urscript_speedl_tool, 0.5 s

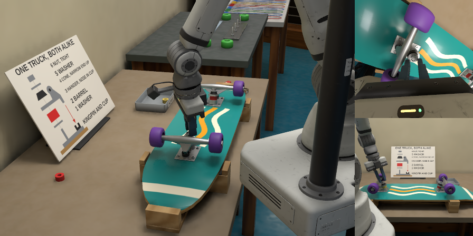R 22 526 1047, 6 97 25, -30 -22 93, 18. Base. Camera 1489, -1 43 90, 100 3 0

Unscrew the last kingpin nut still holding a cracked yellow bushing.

speedl(in_tool([0.004, 0.000, 0.013, 0.00, 0.01, 0.02]), a=5)
rq_move(235)
set_base([0.000, 0.000, 0.000])
